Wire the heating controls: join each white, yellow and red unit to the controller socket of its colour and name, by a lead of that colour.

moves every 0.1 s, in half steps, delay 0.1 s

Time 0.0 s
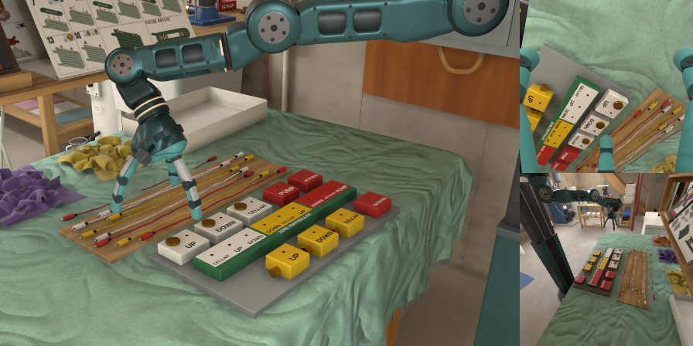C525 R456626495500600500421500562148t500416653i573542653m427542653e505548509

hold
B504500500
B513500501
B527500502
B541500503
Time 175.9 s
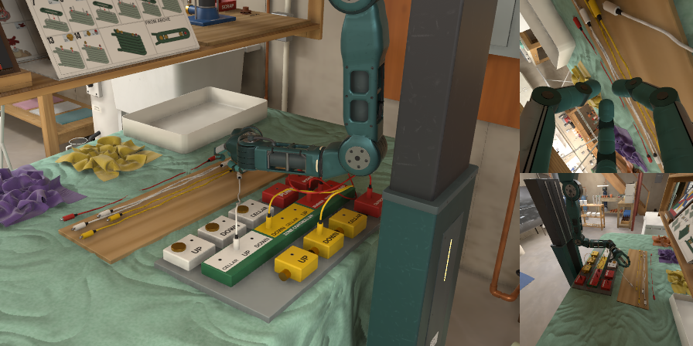C525 R484662625470564571466562430016t500484652i514508652m486508652e553621543

R522540547504498443500
R514544537502494442500
R508542529501492446500
R504526518498494466500
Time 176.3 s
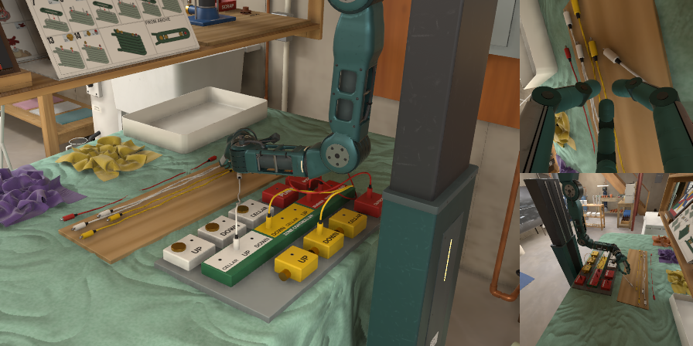C525 R488670633492570571493571430016t500484652i514508652m486508652e544621548

R502510506
hold
hold
R501516517
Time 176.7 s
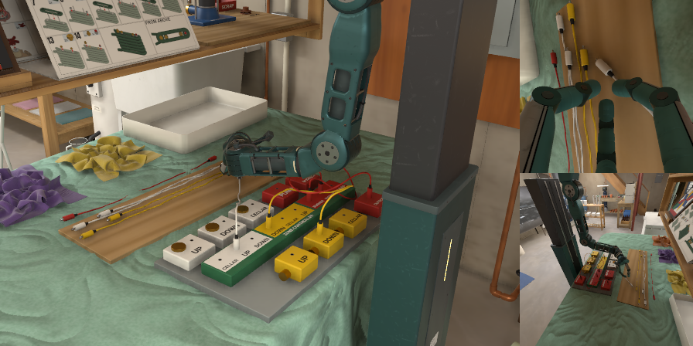C525 R489672634498571571502571429016t500484652i514508652m486508652e543621549

R500534536500498500500
R501540543500496500500
R500538538500496500500
R500532528
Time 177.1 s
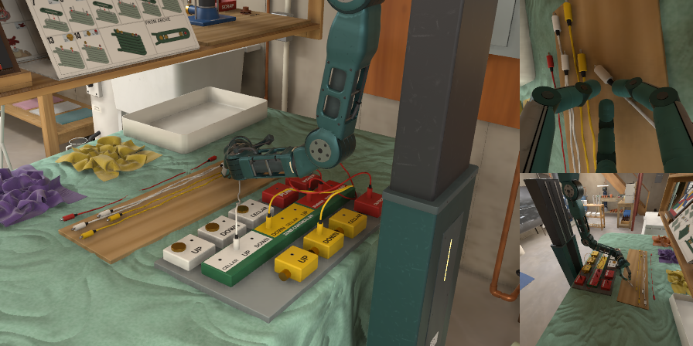C525 R489679641497571571503571429016t500484652i514508652m486508652e538620553

R498522520
R499512508
R500504503
hold
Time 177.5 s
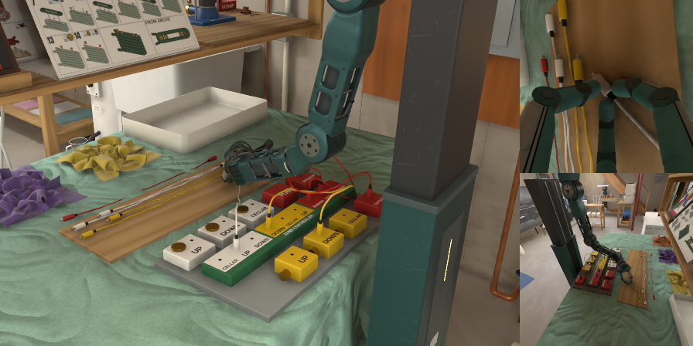C525 R489682645496570571503571430015t500484652i514508652m486508652e535620556

hold
Rt500493500i482490489m518490489
Ri482489488m518489488
hold
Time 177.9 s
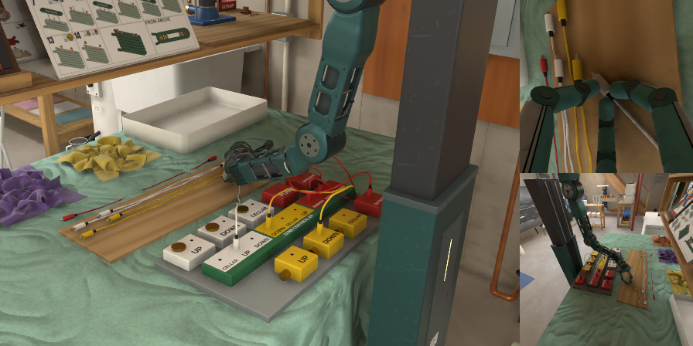C525 R489683645496571571503571429009t500479652i508504649m492504649e535620556

Ri488494492m512494492
hold
hold
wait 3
R496474498500508500500
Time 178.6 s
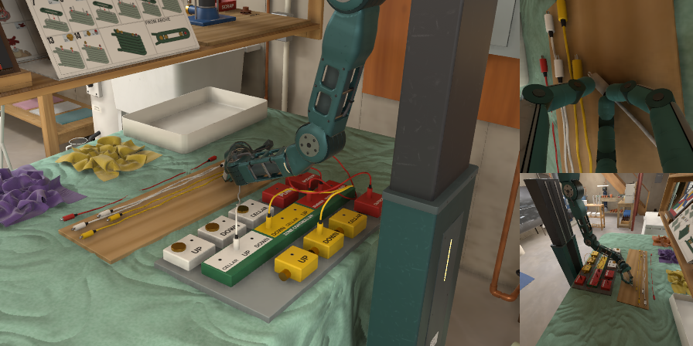C525 R489683645496571571503571429010t500477652i508504649m493504649e535620556

R489448493500518500500
R480434485500530500500
R474434477500542500500
R464446470500548500500
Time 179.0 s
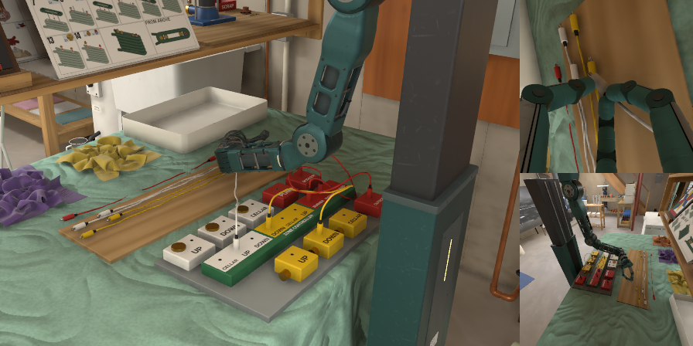C525 R485669641513570570486571431010t500477652i508504649m493504649e530619557

R461462467499546498500
R473478475499530498500
hold
hold
